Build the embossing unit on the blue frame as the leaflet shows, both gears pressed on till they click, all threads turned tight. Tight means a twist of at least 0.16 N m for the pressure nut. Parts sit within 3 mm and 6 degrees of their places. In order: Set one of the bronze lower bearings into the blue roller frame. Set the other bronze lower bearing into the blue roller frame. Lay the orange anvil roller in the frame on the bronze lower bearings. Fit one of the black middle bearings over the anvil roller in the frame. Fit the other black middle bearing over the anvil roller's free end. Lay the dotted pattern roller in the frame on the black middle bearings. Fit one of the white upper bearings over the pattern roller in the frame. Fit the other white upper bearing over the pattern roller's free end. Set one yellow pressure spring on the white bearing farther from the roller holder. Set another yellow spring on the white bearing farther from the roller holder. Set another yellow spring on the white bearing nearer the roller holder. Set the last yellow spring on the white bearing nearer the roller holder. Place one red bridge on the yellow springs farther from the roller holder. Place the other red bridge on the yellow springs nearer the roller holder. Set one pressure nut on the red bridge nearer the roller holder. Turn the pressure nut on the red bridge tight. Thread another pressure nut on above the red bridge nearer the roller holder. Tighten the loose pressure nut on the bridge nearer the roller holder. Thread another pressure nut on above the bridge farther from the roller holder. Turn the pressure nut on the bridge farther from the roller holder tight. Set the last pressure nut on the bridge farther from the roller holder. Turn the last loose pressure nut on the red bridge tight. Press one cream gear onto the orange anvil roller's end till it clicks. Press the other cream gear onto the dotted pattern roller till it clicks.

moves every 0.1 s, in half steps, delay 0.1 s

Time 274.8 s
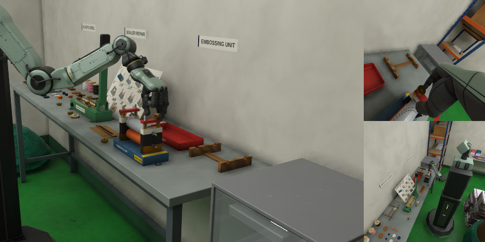C515 R475589597500600500582500443025t519527649i519590650m508552589r487549579e370566618

R469502539i501493499
R497502551i501491499
R521500555i501489499
R545500542
R549504509i499501500
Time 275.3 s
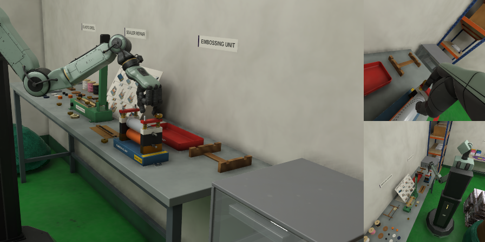C515 R473589606500600500582500442020t519527649i520581649m508552589r487549579e367569621

R536500479i499503500
R518496460
R498498455i499503501
R482502461
R465502476i499500500
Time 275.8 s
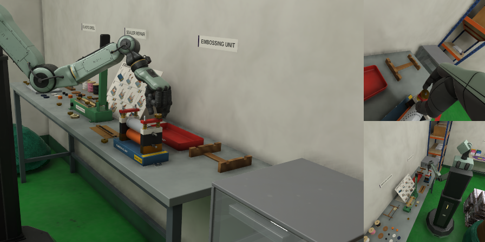C515 R479589600500600500582500443023t519527649i520587650m508552589r487549579e373564619

R455500493i500498499
R458500516i500496499
R468500536i501493499
R492500551i501491499
R519500556i501489499
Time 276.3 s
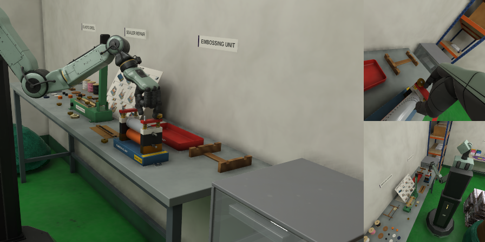C515 R470589600500600500581500442025t519527649i519590650m508552589r487549579e366569619

R543500545i501494499
R552502510
R543502467i499503501
R532498438i499504501
R515498452
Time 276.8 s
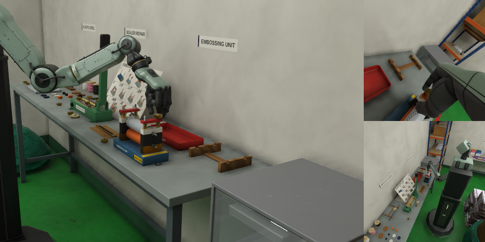C515 R480589603499600500582501443021t519527649i520582650m508552589r487549579e372565621

R504498482
Ri500501500
hold
R496500498
R481500494
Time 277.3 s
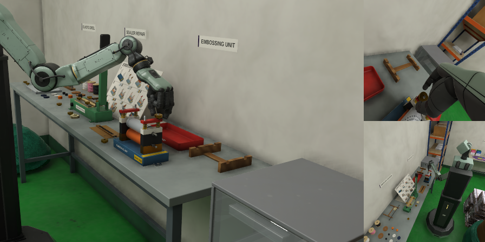C515 R482589598500600500582500443022t519527649i520585650m508552589r487549579e374563618

R466500493
R460500497
R461500504
R467500520i500496499
R474500534
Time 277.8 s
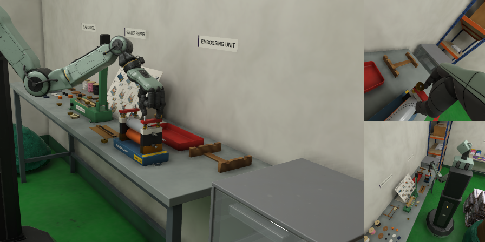C515 R473589597501600500582500443025t519527649i519591651m508552589r487549579e368568618

R491500544i501491499
R512500551i501489499
R534500546i501493499
R545502522i500499500
R539502496i499502501
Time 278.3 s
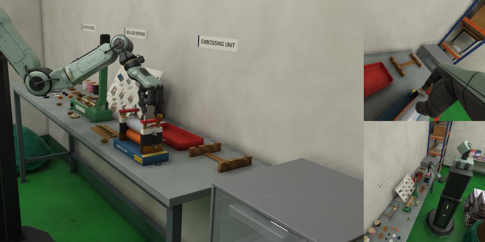C515 R474589607500600500582500443020t519527649i520581649m508552589r487549579e367568622

R530498476i499504501
R517498466
R509498465
R509500469
R511500476i499501500
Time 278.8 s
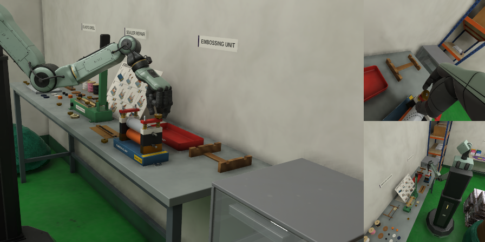C515 R481589601500600500582500443022t519527649i520585650m508552589r487549579e373564619

R506500487
hold
R499500502
hold
R501500503
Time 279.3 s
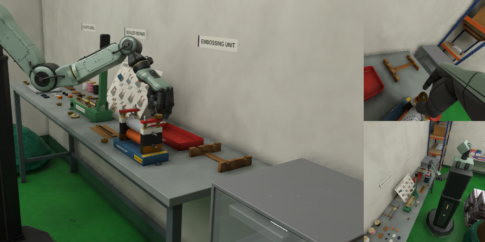C515 R482589598500600500582500443022t519527649i519585650m508552589r487549579e374563618

hold
R500500500500484500500
R500500500500454500500
R498500499500434500500
R499498497501428498500
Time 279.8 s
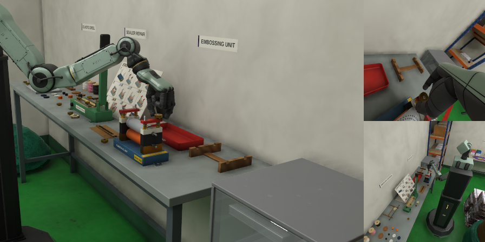C515 R482590599499600500593501463022t519527649i519585650m508552589r487549579e373564616

R501498498503426499500
R500498500503426499500
R500498500501426498500
R500500500500428500500
R501498498502428501500
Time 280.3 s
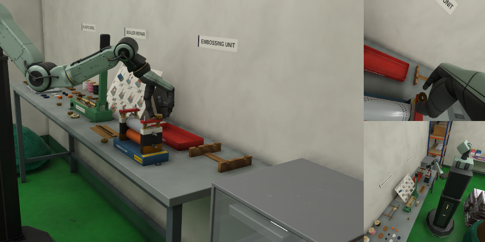C515 R482589598500600500595500532023t519527649i519585650m508552589r487549579e375561606

R501498498502428501500
R501498498503430499500
R498498499503450499500t500501499
R495500498502478501500
R494500499500494500500
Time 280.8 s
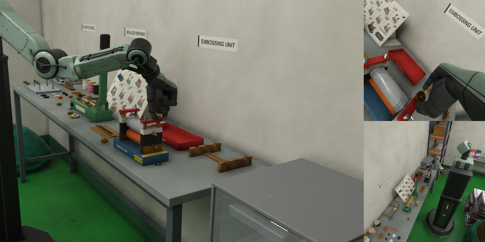C515 R482590598500600500563500578022t519527649i519585650m508552589r487549579e386548598

R496500498
R498500499
Rt500499501i500498500
Rt500502501i501495500
Rt500506500i501492500
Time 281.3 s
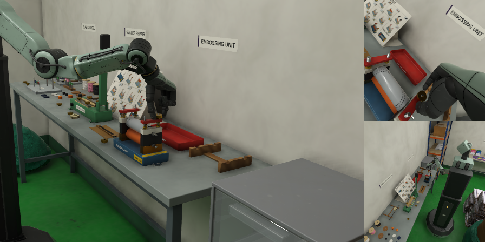C515 R481590598500600500562499579022t519527649i520584650m508552589r487549579e386547597

Rt500510500i501490500
R499500502t500511500i501494500
Rt500499500i501494500
Rt501509497i501490497
Rt503524492i504475491m500500497r500500497
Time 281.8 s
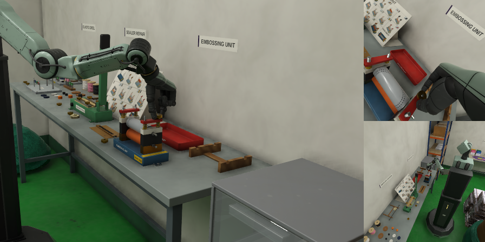C515 R481589598500600500562499579014t519531650i521576651m508552589r487549579e386548597

Rt505539485i507465484m500500496
Rt506542483i507464482r500500496
R500498500i507463482m500500496r500500497
Rt505534488i506469487m500500496r500500497
Rt503527491i504476491m500500496r500500497
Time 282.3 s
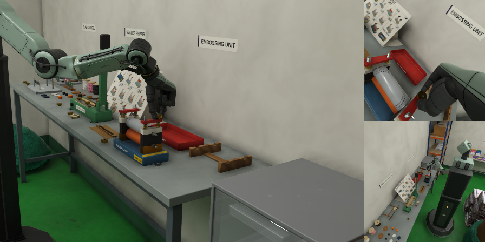C515 R481590598500600500562500579011t519533649i521574650m508552584r487549575e386548597

Rt503520494i503483494m500500496r500501497
Rm500500496r500501497
R500500500500518500500r500501497
R499500502500548500500t502522494i503480493m500500497r500501497
R499498502500566500500t502526492i503476491m500501497r500501497
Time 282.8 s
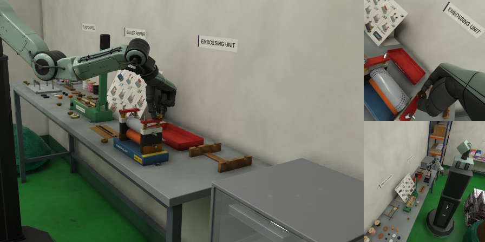C515 R481590598500600500570500571011t520533649i522574650m508553578r487550570e385549598

R499498502500570500500t503530490i504473489r500501498
R500500500500572500500t505534488i505469487m500501499r500501499
R500498500500572500500t506539485i507465484
R499498502499572502500t507541483i506463482
R501498503497574501500
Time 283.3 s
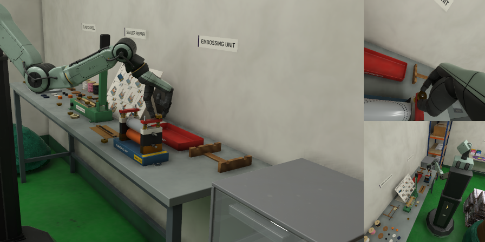C515 R481590598500600501599500512011t517534648i523574650m508554576r487552567e374562606

R499498502498574499500
R499498502500572500500
R499498502499572502500
R500498504497574501500
R500498504497576501500t509540484
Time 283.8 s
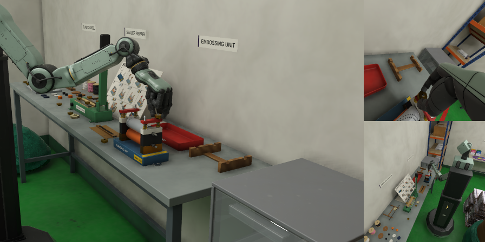C515 R481590598500600501584500445011t517534648i522574650m508554576r487552567e373564616

R500498504499576502500
R500498504499576502500
R500498504499576502500t511538485i506464483
R500498504499574502500
R500498504499562502500t509524493i502477492
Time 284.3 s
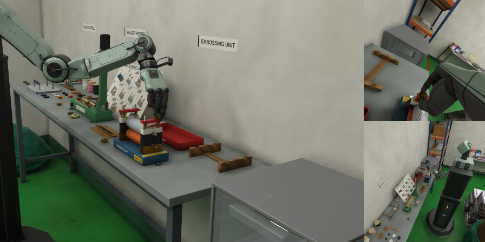C515 R481590598501600501527500404010t513535648i522574650m508554576r487552567e383555624

R498496504501534503500t503504500i500496499
Rt503499500i501500500
Ri501500500
Rt499498500
R496500500499502502500i499499499
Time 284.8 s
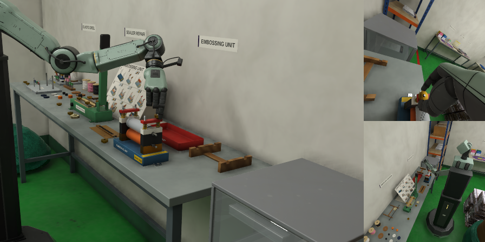C515 R481589598501600501506501400013t515534648i522578651m508554576r487552567e390547625

Rt500496500i500502499
Rt502494500i498506499m500499506r500498505
Rt504494500i498508499m500498509r500497508
R497500501t504497500m500498509r500498509
Ri499502500m500500507r500499507
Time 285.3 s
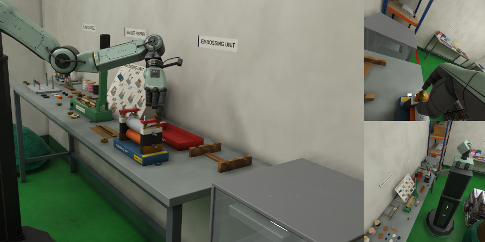C515 R481589598500600500505500400022t517527648i520584650m508552583r487549573e390547625

Rm500500503
Rm500500503r500500502
Rt501500501m500501502r500500501
R500498500r500500501
R500498500
R500498500
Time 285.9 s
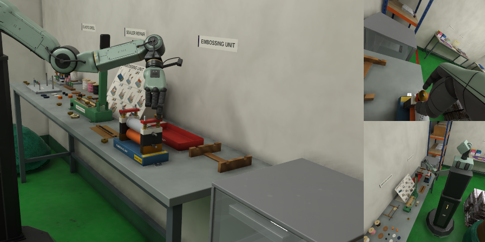C515 R481589598500600500505500400023t519527649i520586650m508553589r487549579e390547625

Rm500500501
R499500502
hold
hold
R500500500500476500500
R500500500500452500500
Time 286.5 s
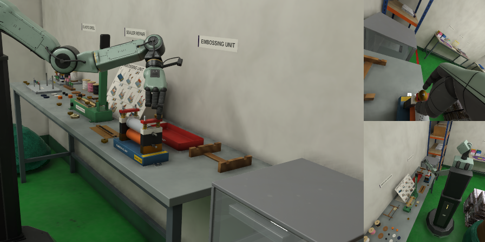C515 R481589598500600500508500400023t519527649i520586650m508552590r487549579e390547626

R498498499500444500500
R498498499501448498500
R498502499501470498500
R498504499500490500500
hold
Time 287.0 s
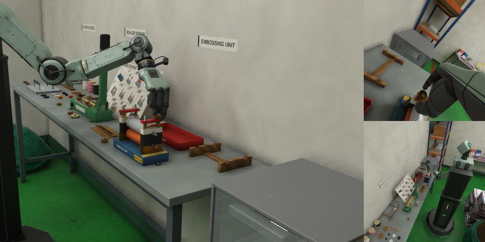C515 R481589598500600500546500411023t520527649i520586650m508552590r487549579e381557623

hold
R501498498t500503500i500499500
Rt500506500i500495500
Rt500509500i501492500
Rt500511500i501489500
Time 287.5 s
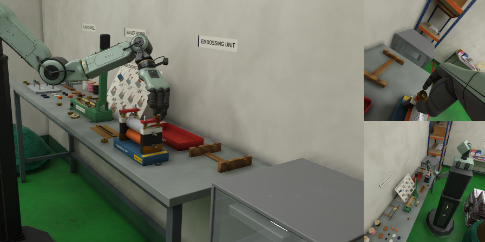C515 R481589598500600500547500412018t520531649i520583650m508552590r487549579e381558623

Rt500505499i501490500
Rt500501499i500499500
Rt501515495i502485495m500500498r500500498
Rt503530489i505472488m500499496r500500496
Rt505540483i507463483
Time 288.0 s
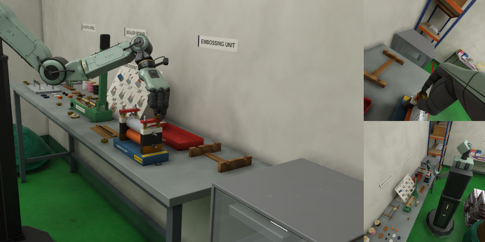C515 R481590598500600500547500412011t519535649i521577650m508553589r487549578e381558623

R499500502m500500496r500500496
Rm500500496r500500497
R499498502m500500496r500500497
Rm500500496r500501497
hold
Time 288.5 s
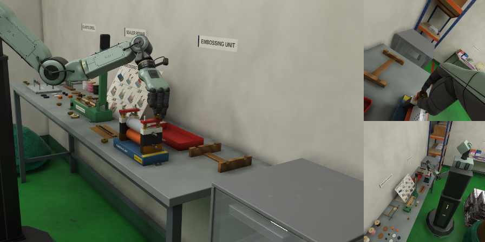C515 R481590598500600500547500412009t519537648i521577650m508552582r487549573e381558623

R499500502500506500500m500500496r500501497
R499500502500532500500
R500500500500560500500t506538484m500500497r500501497
R500500500500570500500
R496498500499560502500t511538484m500501498r500501498
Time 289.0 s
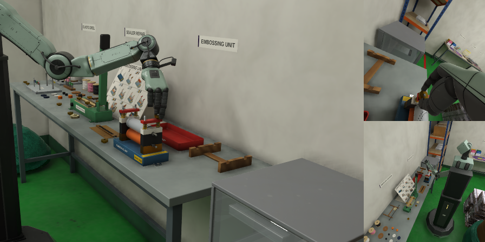C515 R482590598501600500518500402008t514537648i522576650m508552577r487550569e386553625

R492500499501548503500
R488500497501544503500t505534485i505463483m500502499r500501500
R487498499501544503500
R487500499501542503500t505529488i503469486
R480504506501528503500t494501500i500494498m500499500
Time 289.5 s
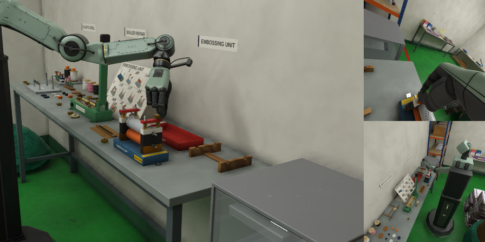C515 R483589597501600500474500403000t527554643i524566647m508554576r487552568e398535626

R480504511t492483505i498511503m500498505r500498504
Rt491479505i496515503m500499507r500497508
R484506511502500505500t491478504i497516502m500500507
R489510506t493479502i497516501m499500507r500499506
Rt497488500i496511499m499500506r500500504
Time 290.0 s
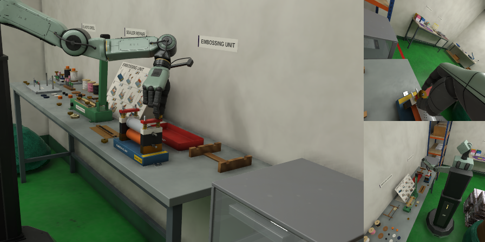C515 R481589598500600500467500406016t520533648i522583650m508553583r487549575e401530626

Rt499496500i497505500m500500505r500500503
R500500496t501502500i499498500r500500502
R499498497i501495500m500500502
Ri501495500r500500501
R500498500
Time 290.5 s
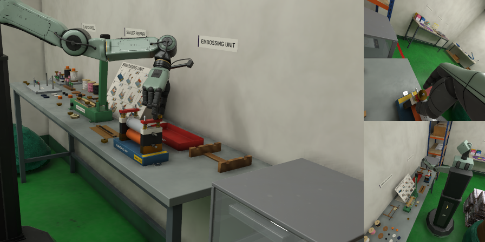C515 R481589598500600500467500406024t519527649i520587650m508552589r487548579e401530626

hold
hold
hold
R499500502500484500500
R499500502500466500500
R500500500500460500500
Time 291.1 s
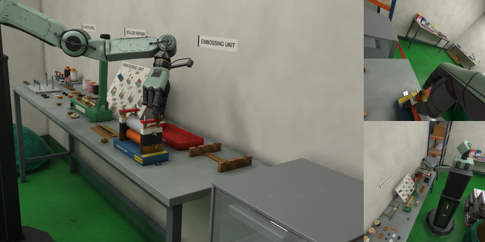C515 R481589598500600500471500404023t519527649i520585650m508552589r487549580e400533626

R498498499500460500500
R498500499500458500500
R500502500501446498500
R500500500501434498500
R498500499498428499500
